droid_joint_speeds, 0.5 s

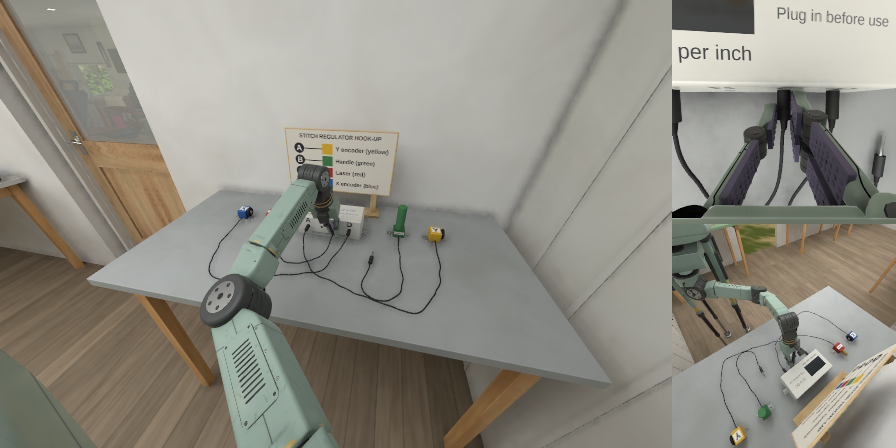R joints -70 83 65 73 103 90 -16, 810 360 58, 38 -2 -93, 27 -95 14, 13. Torso joints 617. Base. Camera 235 42 516, 74 39 -55, 47 -88 0

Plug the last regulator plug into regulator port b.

[0.00, 0.00, 0.00, 0.00, 0.00, 0.00, 0.00, 0.78, 0.000, 0.000, 0.000, 0.000]
